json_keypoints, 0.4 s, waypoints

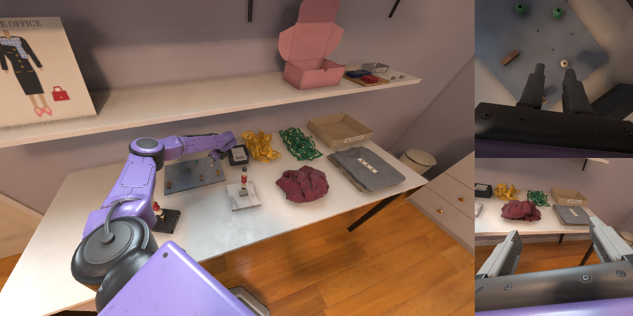R 317 -460 1159, 84 53 -12, 53 -76 38, 94. L 555 511 910, -3 52 -85, 100 4 -1, 28. Head 34 45. Camera 118 46 1542, 59 40 -71, 56 -83 0
{"right": {"points": [215.8, -523.1, 1173.9, 286.3, -416.6, 1137.6, 346.8, -502.7, 1181.2]}, "left": {"points": [558.8, 448.7, 1012.1, 579.4, 511.9, 909.3, 531.5, 509.9, 909.7]}, "head": [0.593, 0.785]}

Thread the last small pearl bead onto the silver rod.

{"right": {"points": [215.9, -523.6, 1173.8, 286.3, -416.9, 1137.5, 346.9, -503.0, 1181.1]}, "left": {"points": [589.2, 488.6, 944.9, 602.5, 553.5, 842.0, 555.3, 545.2, 841.8]}}
